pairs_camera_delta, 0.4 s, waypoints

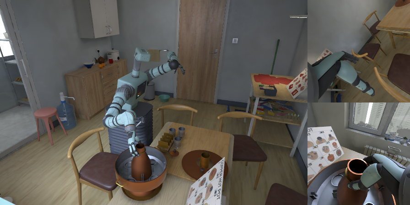R -73 262 1020, 54 83 16, -35 39 -85, 47, tips 13 8 105, 17 67 105, 3 70 105. L 269 -310 1999, 1 91 42, -88 -19 43, 81, tips 13 10 103, 18 -89 104, 3 -90 105. Base. Camera 1658, -1 -91 -42

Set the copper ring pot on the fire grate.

R: position x=-2 y=-5 z=-1 rotation rx=+0.0 ry=+0.0 rz=-0.1 grip=-15 thumb thumb_x=+3 thumb_y=+43 thumb_z=-14 index index_x=+0 index_y=-27 index_z=-7 middle middle_x=+1 middle_y=-18 middle_z=-4 | L: position x=+0 y=-1 z=+0 rotation rx=-0.1 ry=+0.0 rz=+0.0 | base forward=+0 left=+0 turn_left=+0.0
